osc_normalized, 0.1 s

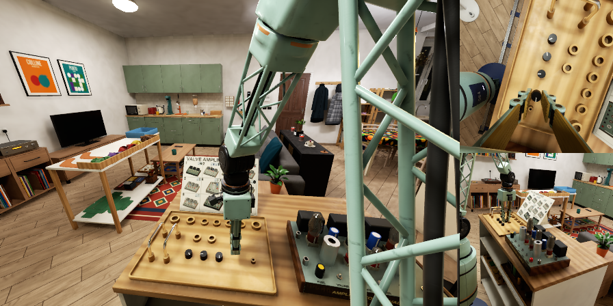R 491 38 970, 0 0 -100, 97 -23 0, 28. Base. Head -17 20. Camera 70 183 1485, 90 -27 -34, -29 -96 0

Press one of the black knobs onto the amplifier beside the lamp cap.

[-0.004, -0.013, 0.150, 0.000, 0.000, 0.000, 1.00, 0.000, 0.000, 0.000, 0.000, 0.000]
